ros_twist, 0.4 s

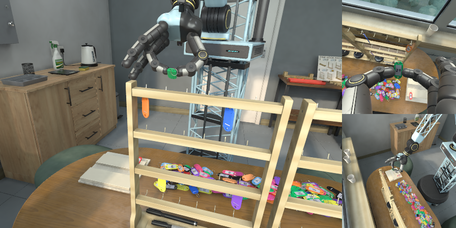R 786 189 1131, 59 21 -78, 41 -91 7, 15, tips 0 -21 158, 30 101 173, 0 17 160, -30 100 174. Camera 1211 454 1227, -79 -49 -37, -54 84 4

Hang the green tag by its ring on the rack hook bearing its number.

twist: {linear: {x: 0.084, y: 0.053, z: 0.029}, angular: {x: 0.17, y: -0.10, z: -0.35}}
gripper: {position: 0.000}
thumb: {thumb_x: 0.000, thumb_y: 0.000, thumb_z: 0.000}
index: {index_x: 0.000, index_y: 0.000, index_z: 0.000}
middle: {middle_x: 0.000, middle_y: 0.000, middle_z: 0.000}
ring: {ring_x: 0.000, ring_y: 0.000, ring_z: 0.000}
